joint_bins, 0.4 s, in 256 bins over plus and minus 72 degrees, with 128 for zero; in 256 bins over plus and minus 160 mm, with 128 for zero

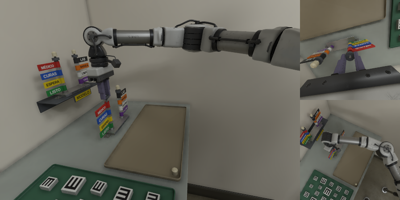R joints 9 97 -90 66 -84 93 -158, 823 260 178, 0 0 -100, -58 81 0, 25. Torso joints 658. Camera 256 467 381, 73 -57 -38, -63 -78 -5

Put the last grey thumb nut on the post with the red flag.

128 127 127 128 127 127 128 0 128
